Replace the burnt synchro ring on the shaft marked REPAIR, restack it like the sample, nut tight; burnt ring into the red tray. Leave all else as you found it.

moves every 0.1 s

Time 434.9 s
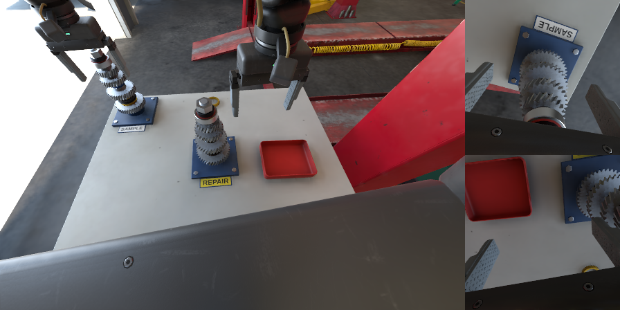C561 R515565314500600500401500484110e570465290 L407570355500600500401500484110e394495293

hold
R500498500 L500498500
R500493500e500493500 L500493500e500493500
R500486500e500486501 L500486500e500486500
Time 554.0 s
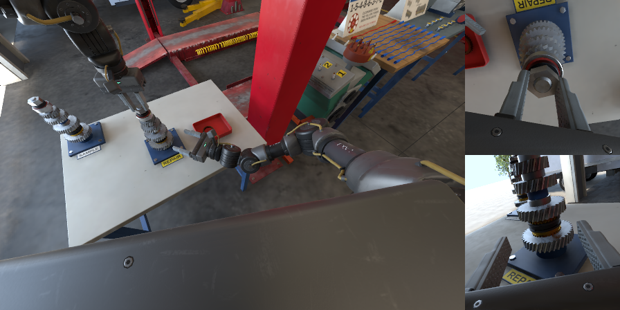C561 R445628341406497535535500594079e566604324 L420597350500600500400500498031e388510300

L500500501500554500500e505490498
L500500501500554500500
L500500501500555500500
L500500501500554500500e501498499
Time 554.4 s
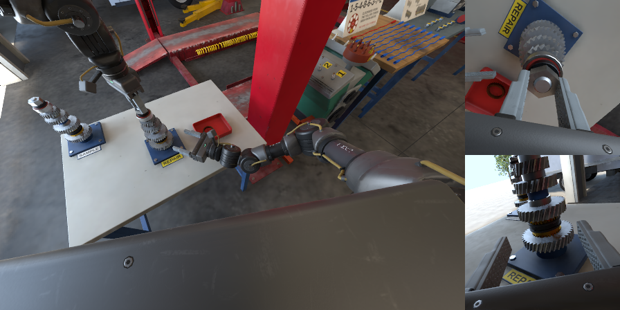C561 R445628341406497535535500594079e566604325 L420597350500600500427500568031e390507299

L500500501500555500500
L500500501500554500500e500500500
L500500501500554500500
L500500501500555500500e499501500
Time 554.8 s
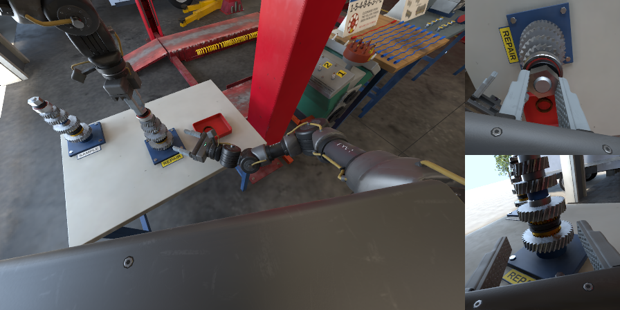C561 R445628341406497535535500594079e566604325 L420597350500600500496500600031e390506299

L500500501500554500500
L500500501500555500500e500500500
L500500501500554500500e500502501
L500500501500555500500
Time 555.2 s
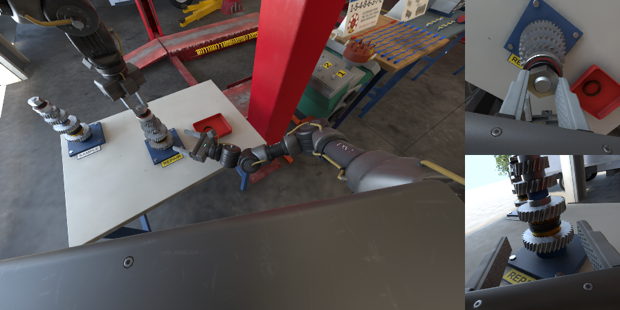C561 R445628341406498535535500594079e566604324 L420597350500600500567500574031e390507299

L500500501500555500500e500501501
L500500501500555500500
L500500501500554500500e499502501
L500500501500554500500
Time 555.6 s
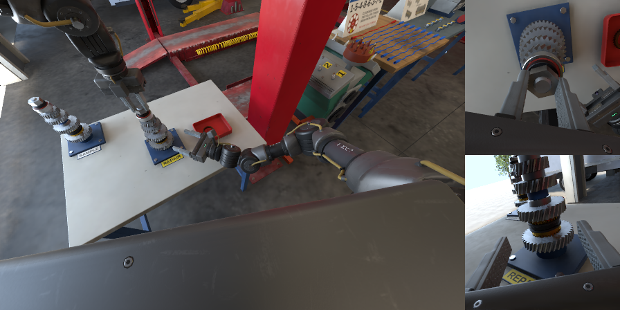C561 R445628341406498535535500594079e566604324 L420597350500600500600500504031e390507299

L500500501500554500500e500502501
L500500501500554500500
L500500501500554500500e501500500
L500500501500554500500e500502501
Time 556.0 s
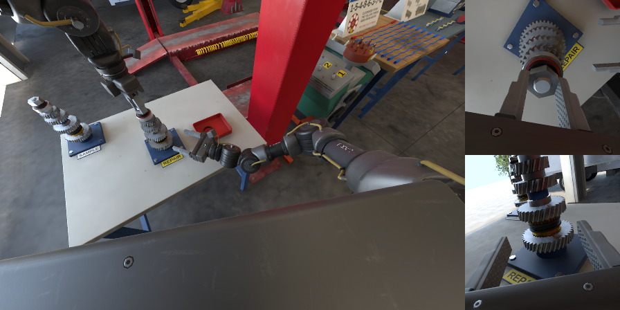C561 R445628341406498535535500594079e566604325 L420597350500600500575500433031e390506299

L500500501500552500500
L500500501500544500500
L501500501500534500500e499502501
L501500501500529500500
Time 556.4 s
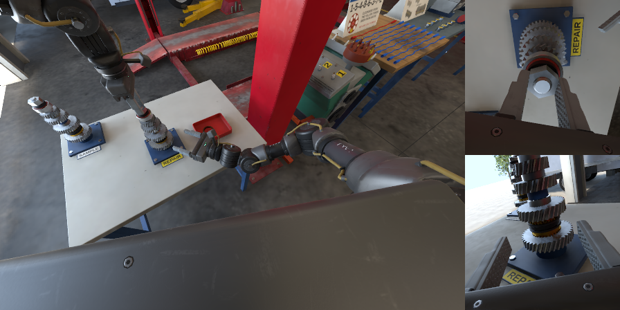C561 R445628341406497535535500594079e566604325 L420597350500600500522500402031e390507299

L501500501500526500500
L500500501500518500500
hold
hold
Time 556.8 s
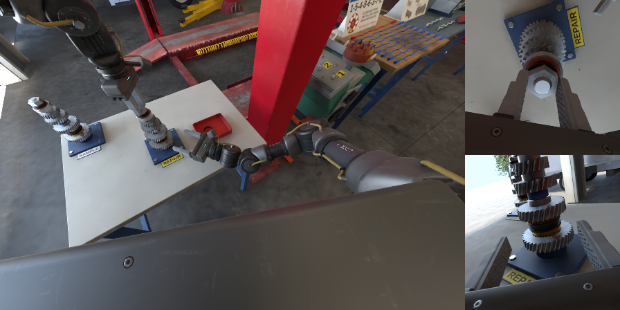C561 R445628341406497535535500594079e566604324 L420597350500600500500500400033e390507299

hold
L500500501501504500522
hold
hold
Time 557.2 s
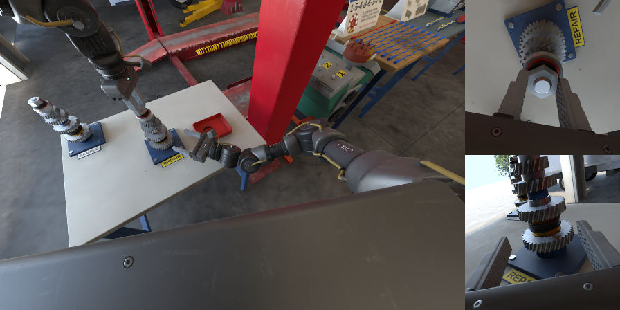C561 R445628341406498535535500594079e566604324 L420597350500600500499500400040e390507299

L501500501500503500500
hold
hold
L500496499
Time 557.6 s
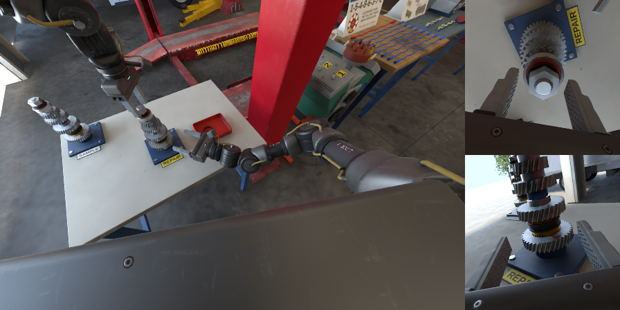C561 R445628341406498535535500594079e566604324 L420597350500600500497500400055e390506299

L500488500
L499478499
L498468498
L492467495
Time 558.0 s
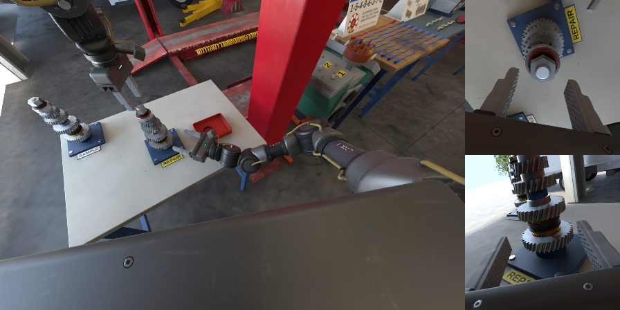C561 R445629341406498535535500594079e566604324 L419587350500600500496500400055e391502297

L484474490
L472484484500500500535
L463491479
L459495476
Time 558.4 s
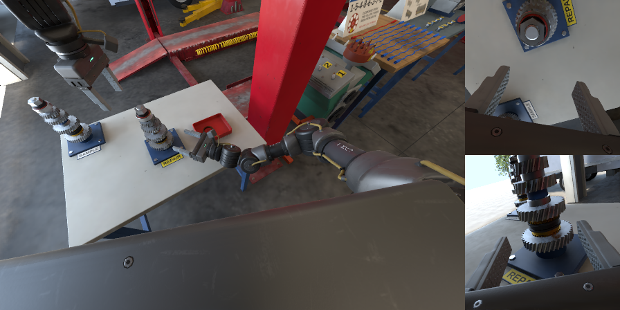C561 R445629341406498535535500594079e566604324 L407581343500600500496500400082e384497288

L460496477
L468497481
L476498486
L486499491
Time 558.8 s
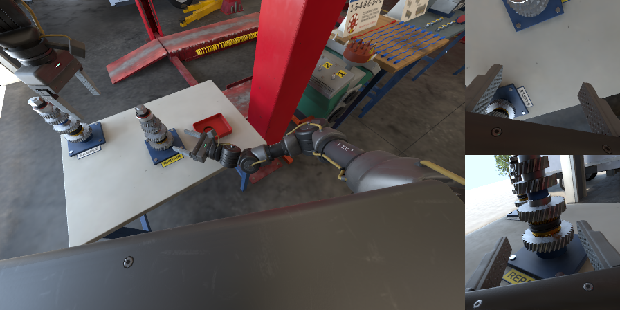C561 R445628341406498535535500594079e566604324 L395580336500600500496500400090e374497279

L494499497
hold
hold
L501500500
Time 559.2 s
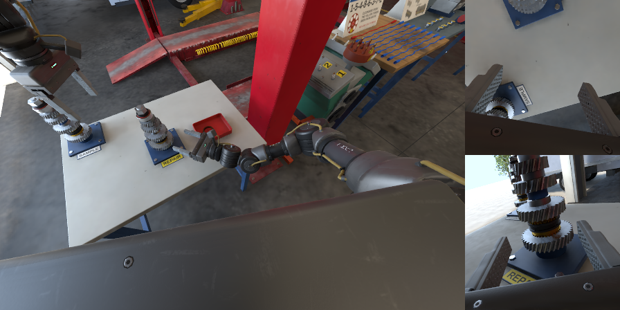C561 R445628341406498535535500594079e566604324 L394580336500600500496500400090e373497278

hold
hold
hold
hold
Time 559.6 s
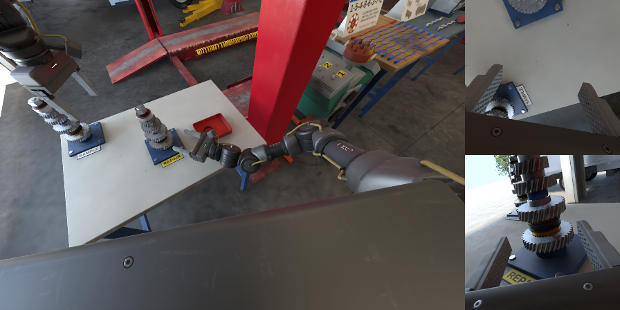C561 R445628341406498535535500594079e566604324 L394580336500600500496500400090e373497278

hold
hold
hold
hold
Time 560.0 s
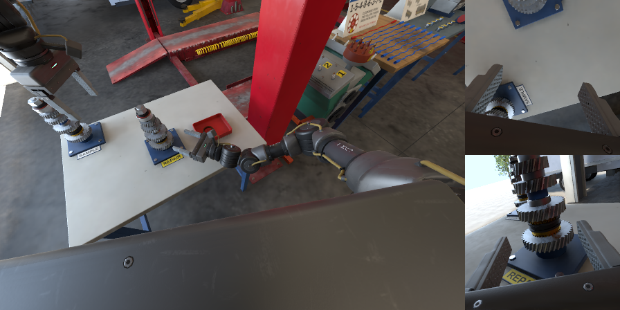C561 R445628341406498535535500594079e566604324 L394580336500600500496500400090e373497278

done
